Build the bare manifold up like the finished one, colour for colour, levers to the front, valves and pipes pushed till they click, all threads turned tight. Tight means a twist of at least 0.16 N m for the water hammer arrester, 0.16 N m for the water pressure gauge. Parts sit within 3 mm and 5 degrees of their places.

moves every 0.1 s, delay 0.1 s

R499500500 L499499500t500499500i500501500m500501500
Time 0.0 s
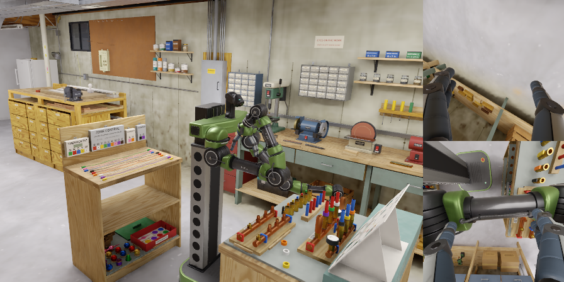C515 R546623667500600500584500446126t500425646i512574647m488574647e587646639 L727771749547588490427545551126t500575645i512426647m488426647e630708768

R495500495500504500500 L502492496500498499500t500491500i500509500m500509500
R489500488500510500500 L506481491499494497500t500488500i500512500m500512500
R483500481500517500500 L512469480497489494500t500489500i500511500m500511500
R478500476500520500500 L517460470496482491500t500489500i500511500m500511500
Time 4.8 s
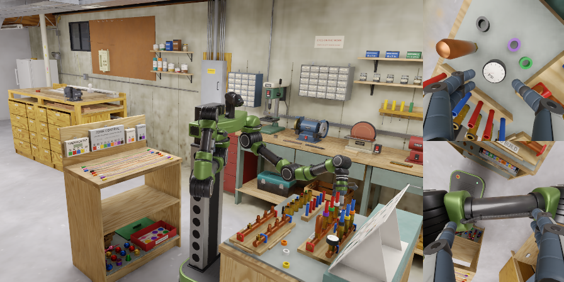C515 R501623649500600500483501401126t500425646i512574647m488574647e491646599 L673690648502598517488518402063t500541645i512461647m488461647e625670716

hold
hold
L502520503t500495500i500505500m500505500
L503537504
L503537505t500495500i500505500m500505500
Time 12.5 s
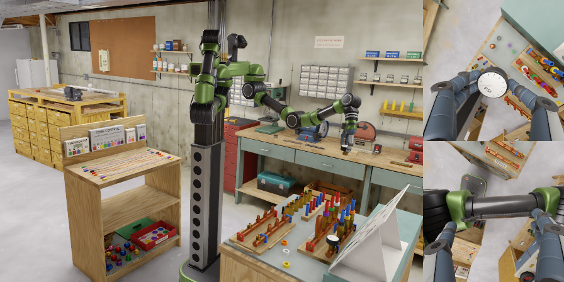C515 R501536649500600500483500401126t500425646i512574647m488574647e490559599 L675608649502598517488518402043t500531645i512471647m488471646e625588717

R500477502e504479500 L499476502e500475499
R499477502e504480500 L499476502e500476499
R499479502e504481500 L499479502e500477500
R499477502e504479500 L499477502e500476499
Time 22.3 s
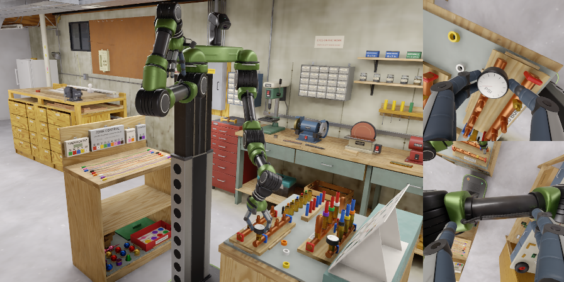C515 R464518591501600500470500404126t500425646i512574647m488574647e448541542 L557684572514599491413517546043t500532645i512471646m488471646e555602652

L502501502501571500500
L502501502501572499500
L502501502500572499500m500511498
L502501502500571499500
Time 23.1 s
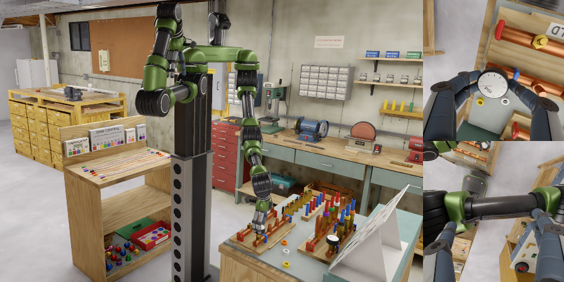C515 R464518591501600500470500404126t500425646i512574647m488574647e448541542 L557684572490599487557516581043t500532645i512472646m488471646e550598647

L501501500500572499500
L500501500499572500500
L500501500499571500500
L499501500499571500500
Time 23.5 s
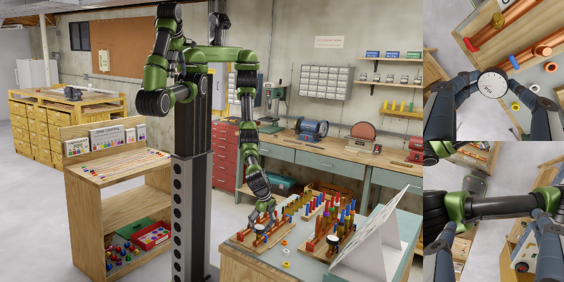C515 R464518591500600500470500404126t500425646i512574647m488574647e448541542 L557684572483599500598516511043t500532645i512471646m488471646e549605655

L499501500499571500500
L499501500499571500500
L499501501499569500500
L499501501499558500500
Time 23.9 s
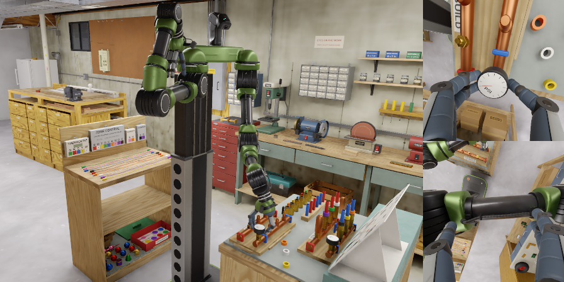C515 R464518590500600500470501404126t500425646i512574647m488574647e447541542 L557684572488599512573517433043t500532645i512471646m488471646e549611662

L499501501499544500500
L499501501499526500500
L500501501499513500500
hold
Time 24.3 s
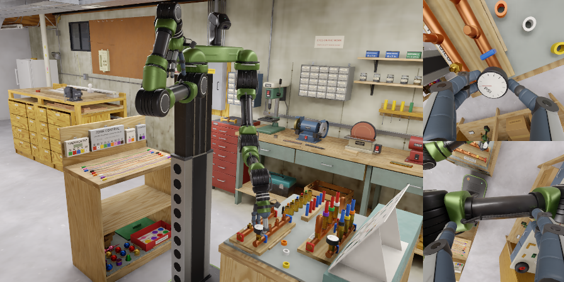C515 R464518591501600500470500404126t500425646i512574647m488574647e447541542 L557684572497599516524516404043t500531645i512471646m488471646e551613665

hold
hold
Lt500488497i500511497m500510498
L500500502500498500500t500496499i500504499m500503499
L500499502501491501500t500501500i500499500m500499500
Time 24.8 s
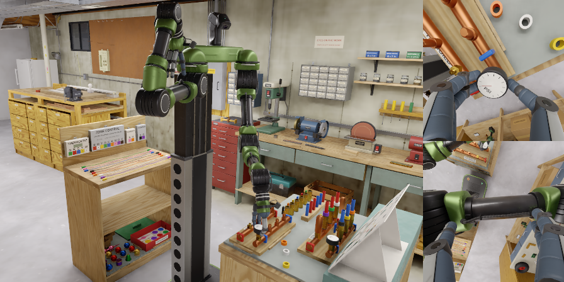C515 R464518590501600500470500404126t500425646i512574647m488574647e447541542 L557684572497599516521516403043t500531645i512471646m488470646e551613666

L501499502501481501500t500502500i500498500m500498500
L501499502501462501500t500503500i500497500m500497500
L501500503501445500500t500504500i500496500m500497500
L501499503501433500500i500497500m500497500
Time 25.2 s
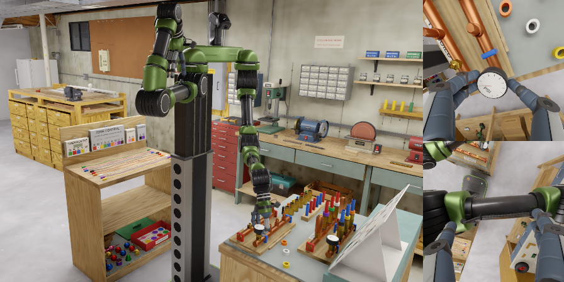C515 R464518590500600500470501404126t500425646i512574647m488574647e447541542 L557684572493598516540518410048t500534645i512468646m488468646e550613665

L501499503500429499500
L501498502500428499500i500498500m500498500
L501499502500428499500
L501499502500428499500
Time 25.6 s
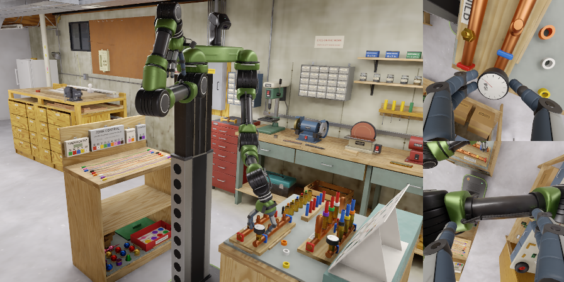C515 R464518590501600500470500404126t500425646i512574647m488574647e447541542 L557684572483598507593518468054t500536645i512466646m488465646e549609660

L500499503500428499500
L499499503500428500500t500501500
L499498504500428500500t500501500
L499498503500428500500t500500501
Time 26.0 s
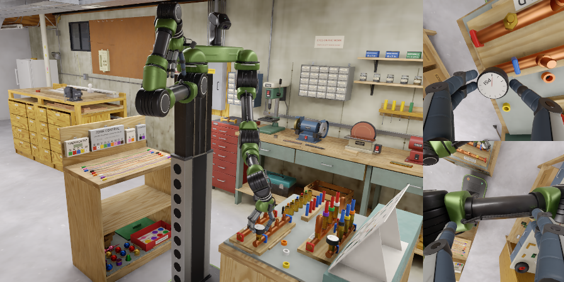C515 R464518590500600500470500404126t500425646i512574647m488574647e447541542 L557684572484598491584518550055t500537645i512465646m488465646e549603652

L499498503501428500500t500500501
L498499502501428500500
L499499503501428500500
L499499502500428500500
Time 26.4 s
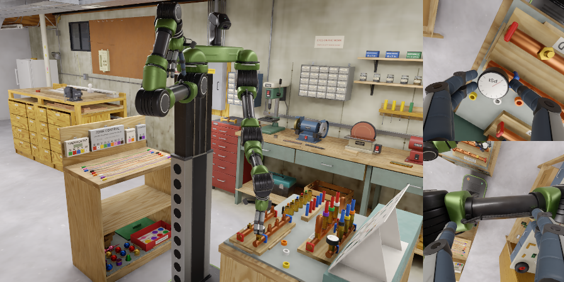C515 R464518590501600500470500404126t500425646i512574647m488574647e447541542 L557684572497598483516518597055t500537646i512465646m488465646e552598647

L499499502500428500500
L498499502500428500500
L498498501500428500500
L498499501500428501500
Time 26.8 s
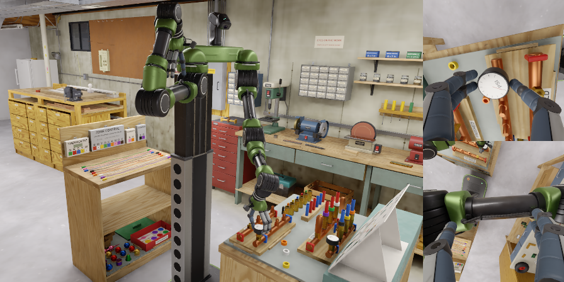C515 R464518590501600500470501404126t500425646i512574647m488574647e447541542 L557684572512598486436518575055t500537646i512465646m488465646e554600649

L499499500499427501500
L500499500499427500500
L500499501500428500500
L500499501500428500500
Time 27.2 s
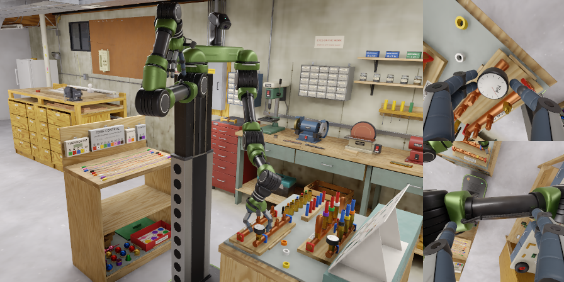C515 R464518590501600500470501404126t500425646i512574647m488574647e447541542 L557684572518598500402518499055t500537646i512465646m488465646e555606656

L500500501499428500500
L501499500499428500500
L501499500499430500500
L500499500499441500500
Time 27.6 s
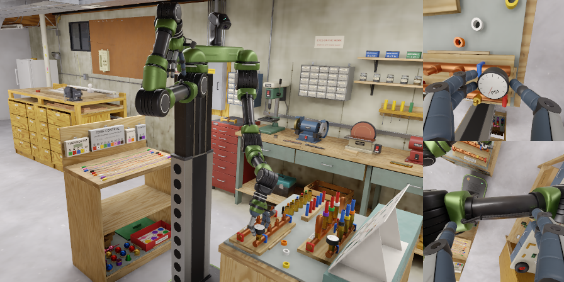C515 R464518590501600500470501404126t500425646i512574647m488574647e447541542 L557684572512598514438519424055t500537646i512465646m488465646e553611663

L500499500499456500500
L500499501499474500500
hold
hold
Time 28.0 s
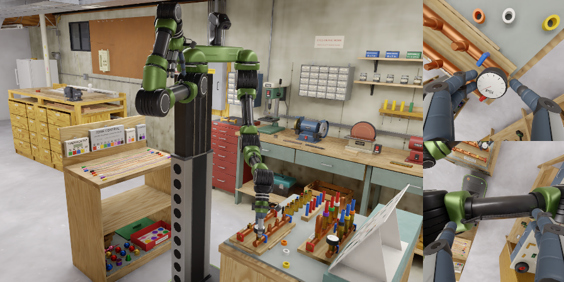C515 R464518590501600500470500404126t500425646i512574647m488574647e447541542 L557684571502598518491518402055t500537646i512465646m488465646e552612664

hold
hold
L499500502t500495500i500505500m500505500
L499500502500501500500
Lt500495500
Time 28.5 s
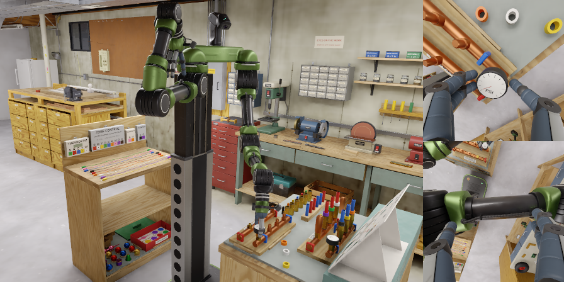C515 R464518590501600500470500404126t500425646i512574647m488574647e447541542 L557684571501598517493517402054t500536646i512465646m488465646e552613665

L500499501500501500500t500495500i500504500m500505500
L500499502500501500500t500499500i500505500m500500501
L500499502500503500500t500496499i500502500m500502500
L500499502500513500500t500490497i500507498m500508498
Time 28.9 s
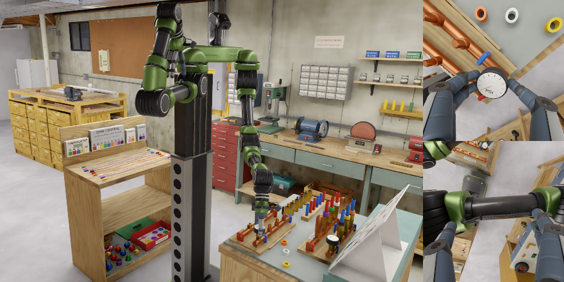C515 R464518590501600500470500404126t500425646i512574647m488574647e447541542 L557684571502598518492518402047t500532646i512469646m488469647e552613665

L499499502500527500500t500483496i500511498m500513497
L499499502500545500500t500483495i500512497
L498499503500559500500t500483495i500512497m500513497
L498498503500567500500
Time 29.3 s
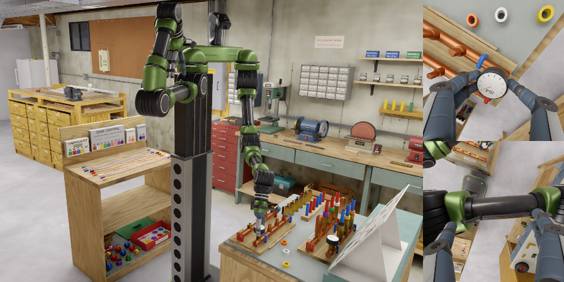C515 R464518590501600500470501404126t500425646i512574647m488574647e447541542 L557684572507598517466518408044t500531645i512470646m488470646e552612664

L499498503500571500500
L499498504500571501500t500483496
L500498504500572501500
L500498504500571501500
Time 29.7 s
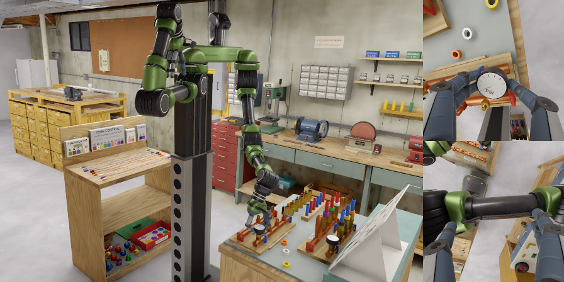C515 R464518590501600500470501404126t500425646i512574647m488574647e447541542 L557684572517598506409518462044t500531645i512470646m488470646e554609660

L501498504501571500500
L501498503501571500500
L501498503501571500500
L502498503501571500500
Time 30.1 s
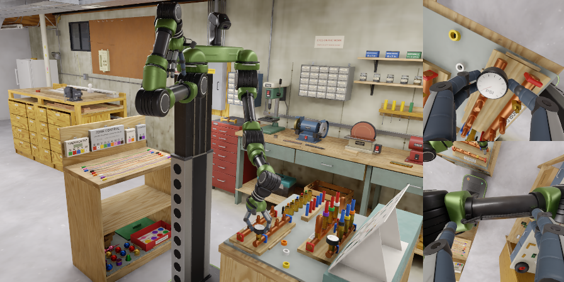C515 R464518590501600500470500404126t500425646i512574647m488574647e447541542 L557684572516598491412518543044t500531645i512471646m488470646e555603653

L502498503500571500500
L502498502500572499500
L503498502500572499500
L503498501500571499500
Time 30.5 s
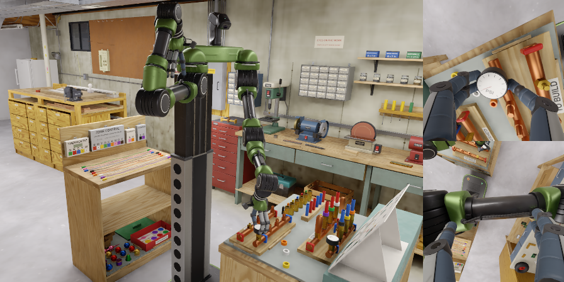C515 R464518590500600500470500404126t500425646i512574647m488574647e447541542 L557684573503598482475518595043t500531645i512471646m488470646e553599648

L502498501500571499500
L502498500500571499500
L502498500500571499500
L501498499499571499500
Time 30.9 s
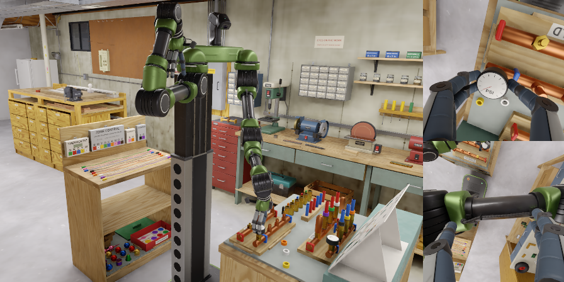C515 R464518590501600500470501404126t500425646i512574647m488574647e447541542 L557684572489598486555518581044t500531645i512471646m488471646e551600649

L501498499499572499500
L500498499499572499500
L500498499499571499500
L499499499499571500500
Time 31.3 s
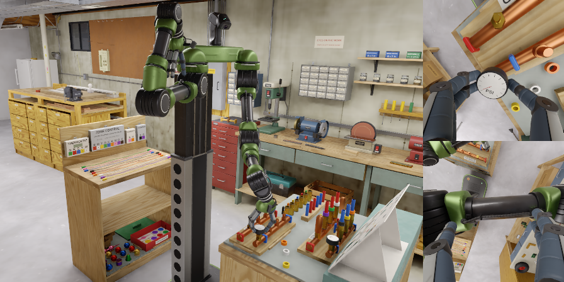C515 R464518590500600500470500404126t500425646i512574647m488574647e447541542 L558684572482598499598518511044t500531645i512471646m488471646e549606655

L499499500499571500500
L499498500499571500500
L498498500499569500500
L499499500499558500500
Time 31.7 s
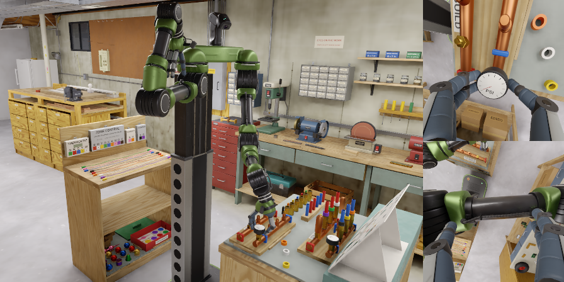C515 R464518590500600500470501404126t500425646i512574647m488574647e447541542 L558684572487598513572518433044t500531645i512471646m488470646e550611662

L499498500499544500500
L499498501499525500500
hold
L500498501500503500500
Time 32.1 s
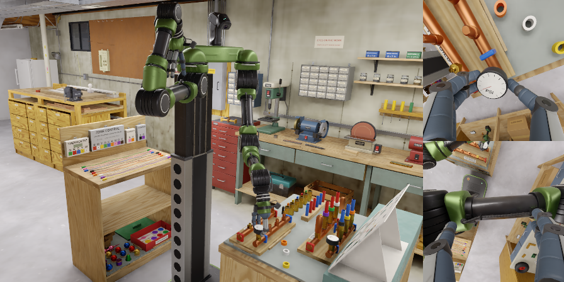C515 R464518590501600500470500404126t500425646i512574647m488574647e447541542 L557684571497598517523517404043t500531645i512470646m488470646e551613665

hold
hold
Lt500488497i500510498m500510498
L500497502500498500500t500496499i500503499m500503499
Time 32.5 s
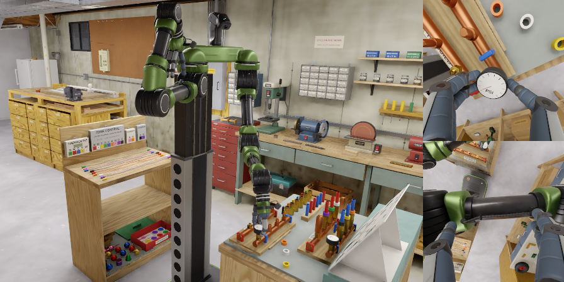C515 R464518590501600500470501404126t500425646i512574647m488574647e447541542 L557684571497598517521517404043t500531645i512470646m488470646e551613665

L500498502500491500500t500501500i500499500m500499500
L500498502500481500500t500502500i500498500m500498500
L501499502500463500500t500503500i500497500m500497500
L501499503500445500500t500504500i500496500m500497500
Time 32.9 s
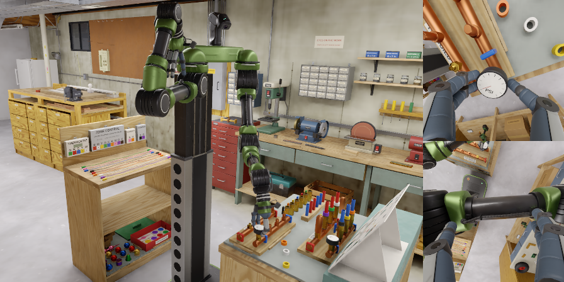C515 R464518590500600500470501404126t500425646i512574647m488574647e447541542 L557684571494598517534518408048t500533645i512468646m488468647e551612664

L501500503500433500500m500497500
L501499503500429500500i500498500
L501499503500428500500
L501499503500428499500i500499500m500499500
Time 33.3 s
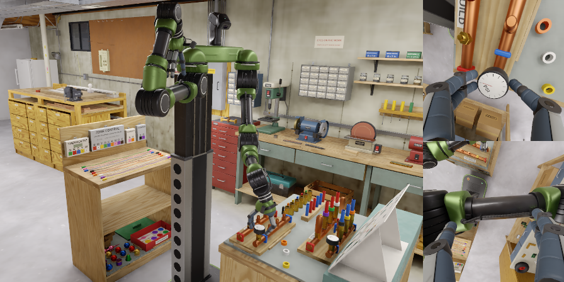C515 R464518590501600500470500404126t500425646i512574647m488574647e447541542 L557684572484598508589518458054t500536645i512465646m488465646e549610661

L501499503500428499500
L500499503500428499500m500499500
L499499503500428500500
L499499503501428500500
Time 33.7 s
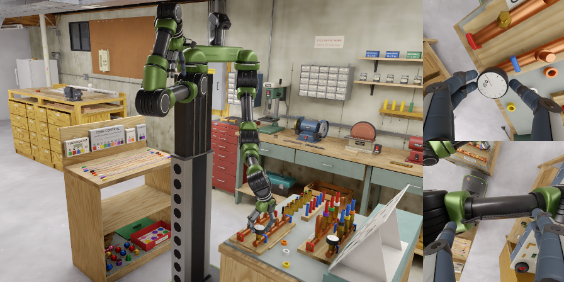C515 R464518590501600500470500404126t500425646i512574647m488574647e447541542 L557684572484598493589518541054t500536645i512465646m488465646e549605654

L499498503501428500500
L499498503501428500500
L498498503500428500500
L498499503500428500500
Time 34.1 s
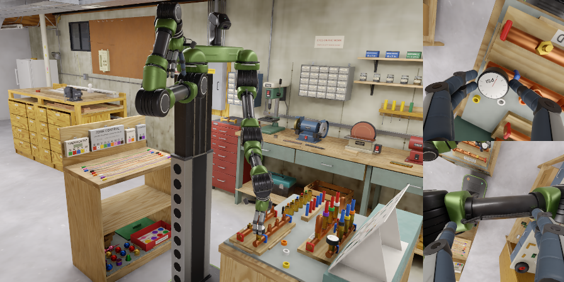C515 R464518590501600500470500404126t500425646i512574647m488574647e447541542 L557684572495598483526518595055t500536645i512465646m488464646e551599648

L498499502500428500500
L499499502500428500500
L499498501500428500500
L499499501500427501500
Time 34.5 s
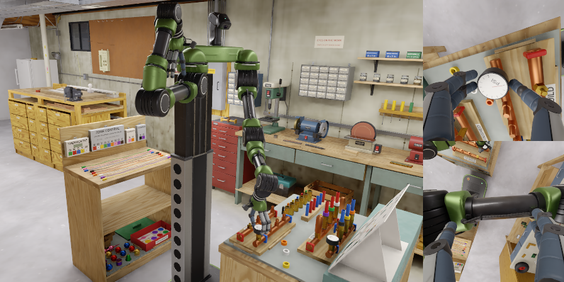C515 R464518590501600500470500404126t500425646i512574647m488574647e447541542 L557684572510598485445518581055t500536645i512465646m488464646e554599648

L499499501500427501500
L499499500500428501500
L499499500500428500500
L500499501499428500500
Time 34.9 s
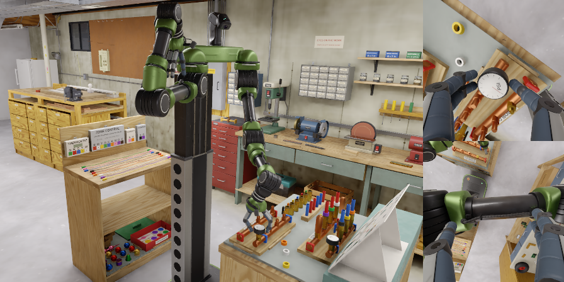C515 R464518590501600500470501404126t500425646i512574647m488574647e447541542 L557684572518598498402518510055t500536645i512465646m488464646e555604654

L500499501499428500500
L501499501499428500500
L501499500499428500500
L501499500499430500500
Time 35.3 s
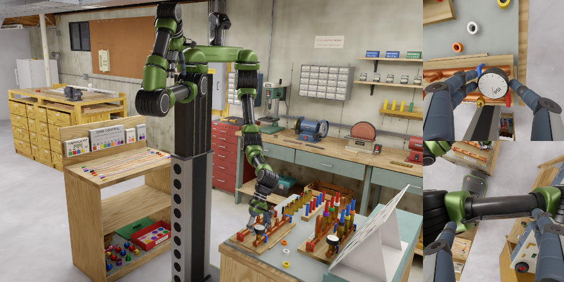C515 R464518590501600500470501404126t500425646i512574647m488574647e447541542 L557684572513598513430518431055t500536645i512465646m488464646e554610661

L500499500499441500500
L499499500499456500500
L499499501499474500500
hold
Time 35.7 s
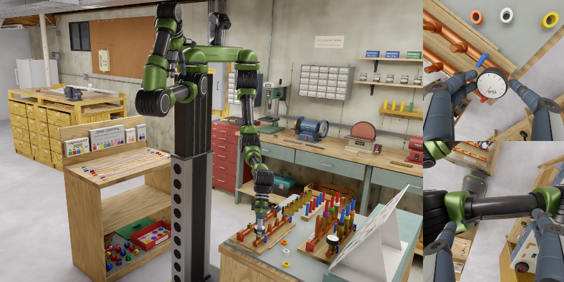C515 R464518590501600500470500404126t500425646i512574647m488574647e447541542 L557684571503598518488518402055t500536645i512465646m488464646e552612664

hold
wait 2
L500500502t500496500i500504500m500505500
L500501502500501500500
L500500502t500496500i500504500
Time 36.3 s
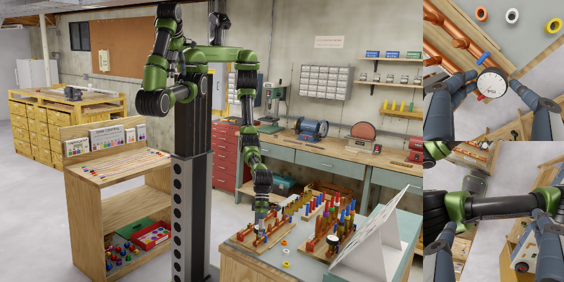C515 R464518590500600500470500404126t500425646i512574647m488574647e447541542 L557684571502598517493517402054t500536645i512465646m488465646e552613665

L500499502500501500500t500496500i500504500m500505500
L500498502500501500500t500501500i500504500m500505500
L500499502500503500500i500504500m500499500
L499499501500513500500t500496500i500502500m500502500
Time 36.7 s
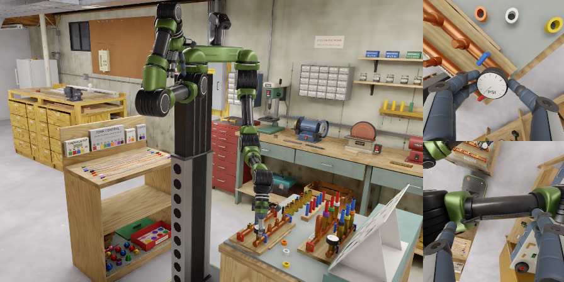C515 R464518590501600500470501404126t500425646i512574647m488574647e447541542 L557684572502598517492517402047t500533645i512469646m488469647e552613665

L499499501500527500500t500489498i500505499m500506498
L498499502500545500500t500483496i500510498m500512497
L498499503500559500500t500483495i500512497m500513497
L498499503500567500500i500512497m500513497
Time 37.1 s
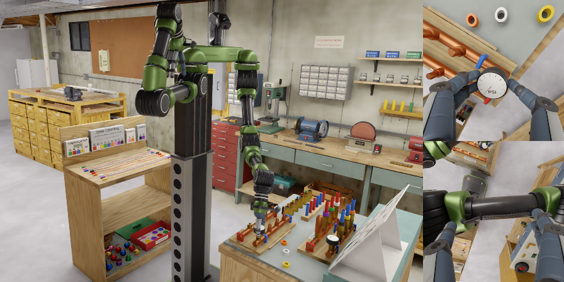C515 R464518590501600500470500404126t500425646i512574647m488574647e447541542 L557684572507598517466518408045t500532645i512470646m488470646e552612664

L499498503500570501500t500483496
L499498504500571501500
L500498504500572501500t500484496
L500498504500572500500
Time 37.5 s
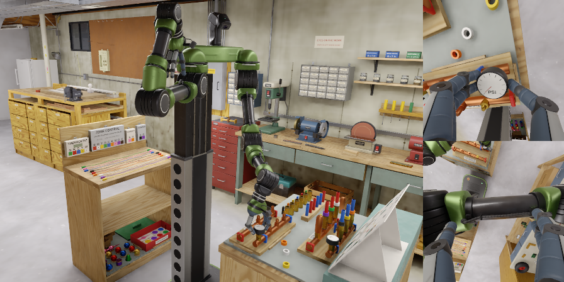C515 R464518590501600500470501404126t500425646i512574647m488574647e447541542 L557684572517598506409518462044t500531645i512470646m488470646e554609660

L501498504501571500500
L501498503501571500500
L501498503501571500500
L502498503501571500500
